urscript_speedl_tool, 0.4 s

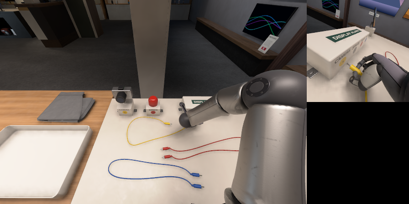R 240 540 374, -3 86 51, 100 0 5, 2, tips 16 28 90, 16 48 91, 5 38 52, -9 36 47. Base. Head 0 46. Camera 569, 0 72 69, 100 0 0

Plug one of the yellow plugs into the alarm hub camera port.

speedl(in_tool([0.007, 0.000, 0.004, 0.00, 0.00, 0.00]), a=5)
rq_move(255)
set_thumb([0.000, 0.000, 0.000])
set_index([0.000, 0.000, 0.000])
set_middle([0.000, 0.000, 0.000])
set_ring([0.000, 0.000, 0.000])
set_base([0.000, 0.000, 0.000])
set_head([0.00, 0.00])
